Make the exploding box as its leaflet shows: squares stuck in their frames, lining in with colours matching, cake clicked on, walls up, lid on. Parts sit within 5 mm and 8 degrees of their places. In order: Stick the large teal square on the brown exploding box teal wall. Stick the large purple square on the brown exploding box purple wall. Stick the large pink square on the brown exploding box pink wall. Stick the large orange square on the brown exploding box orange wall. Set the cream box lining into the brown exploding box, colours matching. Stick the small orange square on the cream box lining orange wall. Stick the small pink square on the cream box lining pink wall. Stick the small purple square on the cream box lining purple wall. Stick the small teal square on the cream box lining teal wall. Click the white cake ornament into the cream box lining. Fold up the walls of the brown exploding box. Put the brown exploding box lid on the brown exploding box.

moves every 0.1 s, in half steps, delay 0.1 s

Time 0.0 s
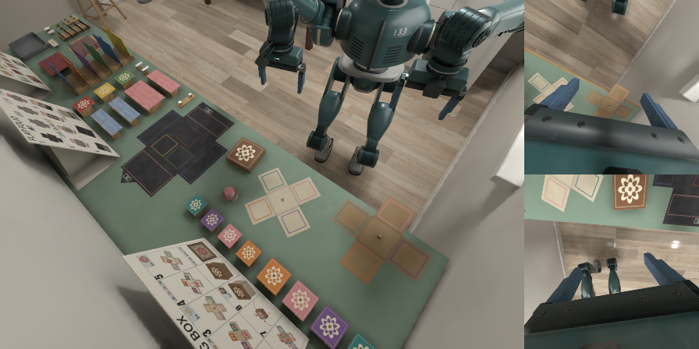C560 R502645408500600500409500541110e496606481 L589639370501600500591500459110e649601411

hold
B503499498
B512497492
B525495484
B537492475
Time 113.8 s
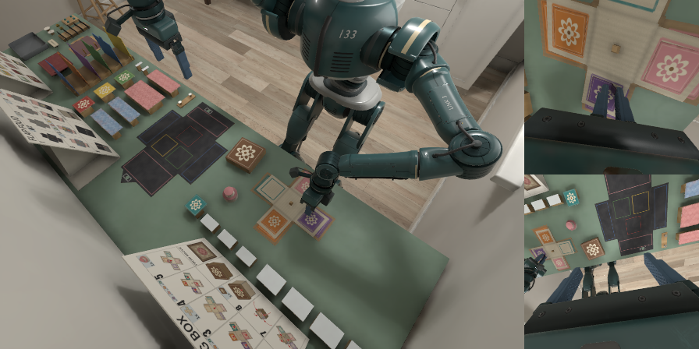C560 R431611395500600500426500567110e448574466 L521706328484597481562525574013e600626326

L502502501517500487500
L502504501518500485504
L501506503518500485500
L501508503515500486500
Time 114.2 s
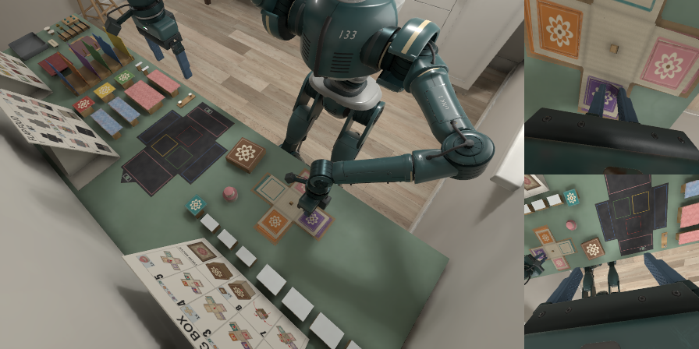C560 R431611395500600500426500567110e449574466 L522706328494600494564508576021e595626325

L503508503515500486500
L504508506514500488508
L506506506511500493500
L506504506503500497500
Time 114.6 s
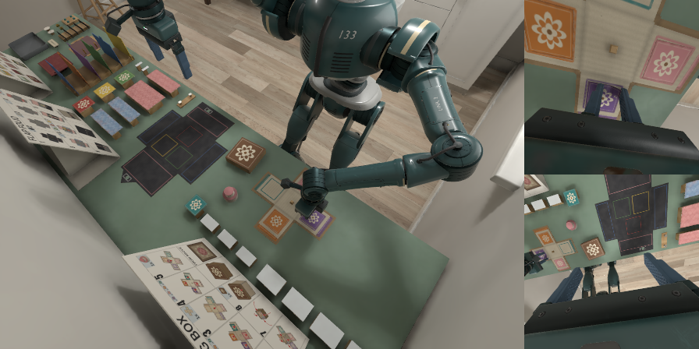C560 R431611395500600500426500567110e449574466 L522708329504600505564494576029e591627325

hold
L503504503
L501498503
L503492499500500500500
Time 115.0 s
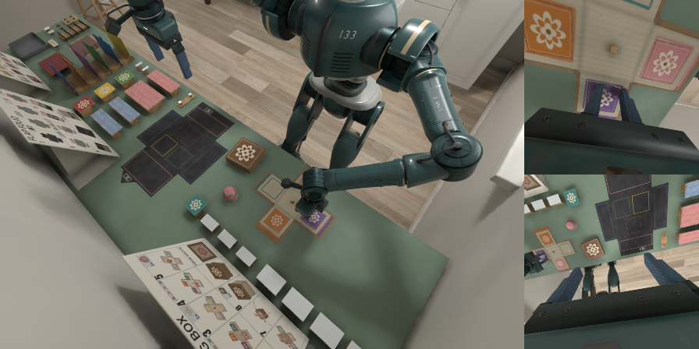C560 R431611395500600500426500567110e449574466 L523708330504600505564493576029e591627325

L499490483494500504500
L499492470491500510500
L499500477491500508500
L499508491
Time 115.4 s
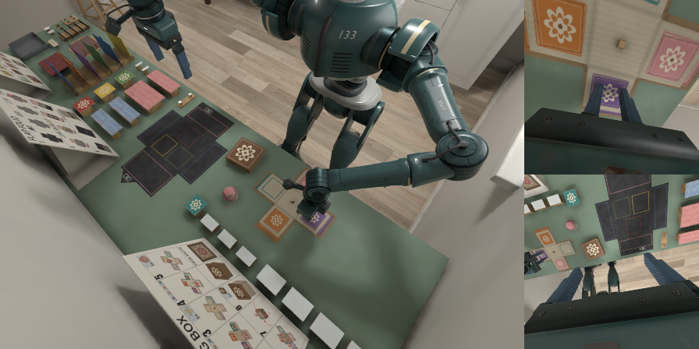C560 R431611395500600500426500567110e449574466 L523706326500600501564499576029e593626325

L500514500
L499514502
L500504500
L500494500
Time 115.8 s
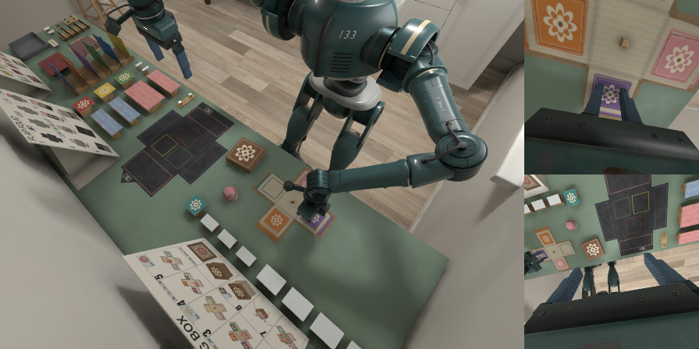C560 R431611395500600500426500567110e449574466 L523708326500600500564500576029e593627325

L501490498
L506488496
L516492488
L523498480
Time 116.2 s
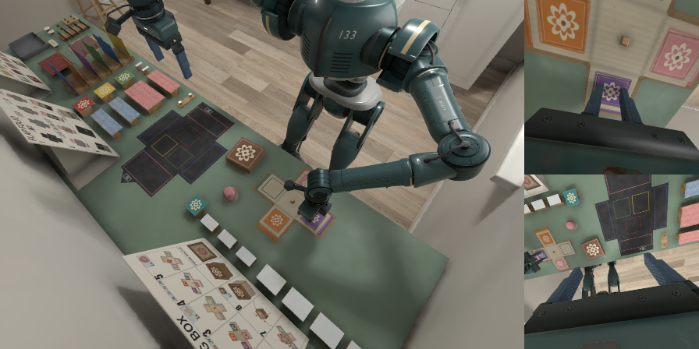C560 R431611395500600500426500567110e449574466 L524706325500600500565500576029e594626325

L518506485
L506510494
L500514500
L499514502
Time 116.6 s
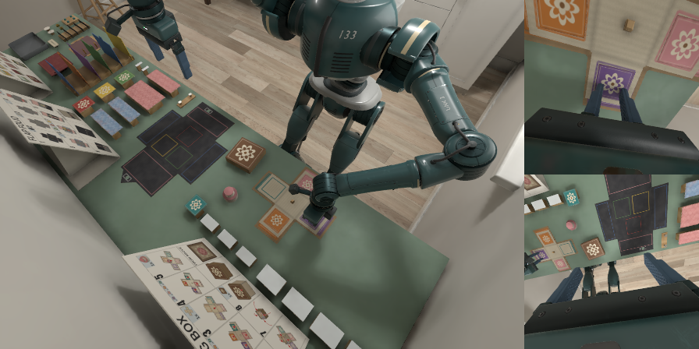C560 R431611395500600500426500567110e449574466 L526707323500600500565500576029e597627325

L500508500
hold
hold
L496496501499500502505
L489482503497500503500
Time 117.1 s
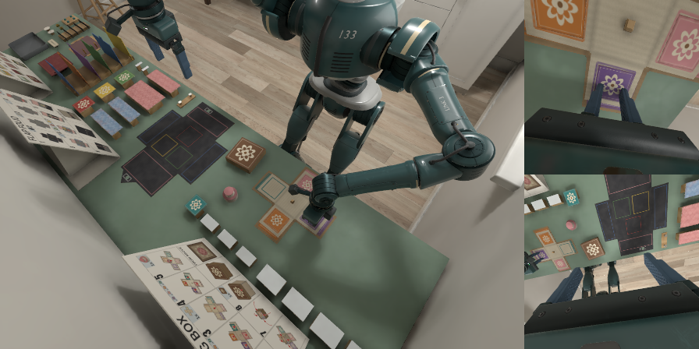C560 R431611395500600500426500567110e449574466 L526708323500600500565500576029e597627325

L469460505491500508500e490478499
L448444512486500512500e477470499
L422452519483500513500
L403470525482502515500
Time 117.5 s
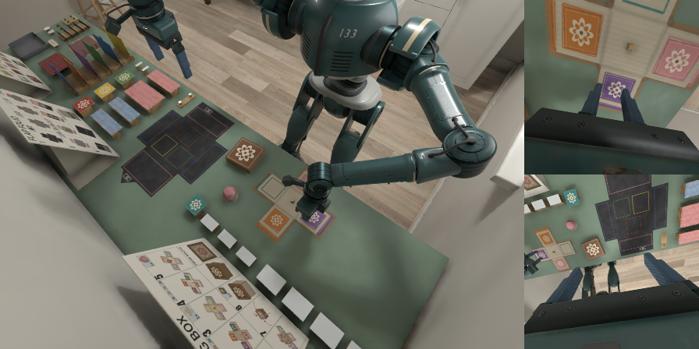C560 R431611395500600500426500567110e448573466 L518699325493599492564510576034e595623325

L395482527482502515500
L393488531485500514500
L393490531485500514500
L393490531482500515500
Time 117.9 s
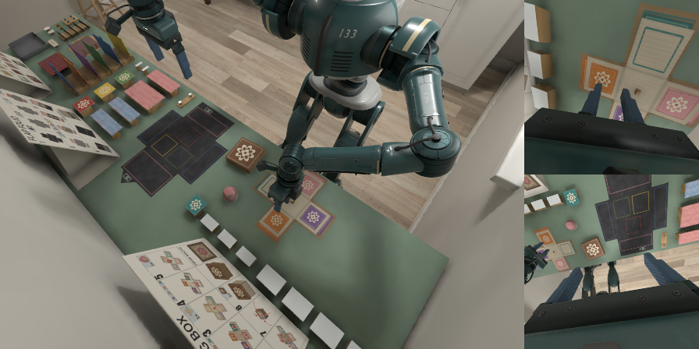C560 R431611395500600500426500567110e448573466 L496696331483597481563526573034e578622326

L393490531482502515500e411500528
L393490531484502516500e411498534
L394488529484500516500
L396488529483500513500
